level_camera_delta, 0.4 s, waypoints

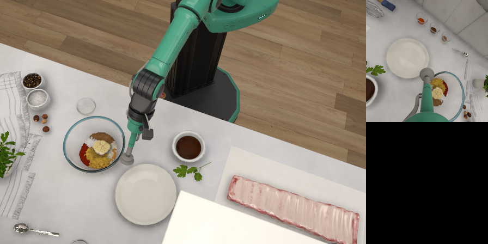R -96 945 320, -23 87 -43, -91 -35 -21, 40. Camera 1084, 7 90 43, 100 -8 0

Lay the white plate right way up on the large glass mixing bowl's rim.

R562557458507489496500
